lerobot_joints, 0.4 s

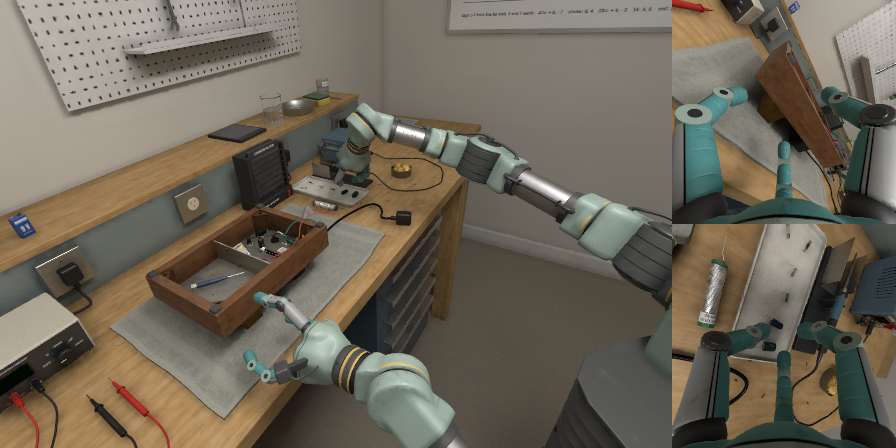R joints 116 70 -99 49 -154 104 -99, 453 -808 72, 13 -55 -82, -77 -58 27, 36, tips 0 -26 147, 22 13 147, -22 13 147. L joints 69 -12 -53 62 -164 34 13, 698 -271 91, 68 -73 -7, 3 -7 100, 91, tips 0 54 147, 46 -26 147, -46 -27 147. Torso joints 162. Camera 636 157 543, -12 -83 -54, -98 19 -7
{"right_j1.pos": 115.8, "right_j2.pos": 69.6, "right_j3.pos": -99.3, "right_j4.pos": 49.3, "right_j5.pos": -154.0, "right_j6.pos": 104.1, "right_j7.pos": -99.0, "right_grip.pos": 25, "right_thumb_x.pos": 0.0, "right_thumb_y.pos": -26.2, "right_thumb_z.pos": 146.5, "right_index_x.pos": 22.3, "right_index_y.pos": 12.8, "right_index_z.pos": 146.6, "right_middle_x.pos": -22.3, "right_middle_y.pos": 12.8, "right_middle_z.pos": 146.6, "left_j1.pos": 69.4, "left_j2.pos": -12.0, "left_j3.pos": -53.0, "left_j4.pos": 62.2, "left_j5.pos": -163.8, "left_j6.pos": 33.8, "left_j7.pos": 13.0, "left_grip.pos": 64, "left_thumb_x.pos": 0.0, "left_thumb_y.pos": 54.3, "left_thumb_z.pos": 146.9, "left_index_x.pos": 46.4, "left_index_y.pos": -26.5, "left_index_z.pos": 146.6, "left_middle_x.pos": -46.4, "left_middle_y.pos": -26.6, "left_middle_z.pos": 146.5, "t1.pos": 162.4}

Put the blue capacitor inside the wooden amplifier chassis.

{"right_j1.pos": 117.4, "right_j2.pos": 69.4, "right_j3.pos": -103.1, "right_j4.pos": 49.1, "right_j5.pos": -151.8, "right_j6.pos": 102.6, "right_j7.pos": -98.1, "right_grip.pos": 25, "right_thumb_x.pos": 0.0, "right_thumb_y.pos": -25.9, "right_thumb_z.pos": 146.0, "right_index_x.pos": 22.5, "right_index_y.pos": 13.1, "right_index_z.pos": 146.7, "right_middle_x.pos": -22.5, "right_middle_y.pos": 13.1, "right_middle_z.pos": 146.7, "left_j1.pos": 65.7, "left_j2.pos": -15.2, "left_j3.pos": -46.5, "left_j4.pos": 59.4, "left_j5.pos": -164.1, "left_j6.pos": 31.1, "left_j7.pos": 6.1, "left_grip.pos": 65, "left_thumb_x.pos": 0.0, "left_thumb_y.pos": 54.2, "left_thumb_z.pos": 146.9, "left_index_x.pos": 46.7, "left_index_y.pos": -26.7, "left_index_z.pos": 146.6, "left_middle_x.pos": -46.5, "left_middle_y.pos": -26.6, "left_middle_z.pos": 146.5, "t1.pos": 162.8}
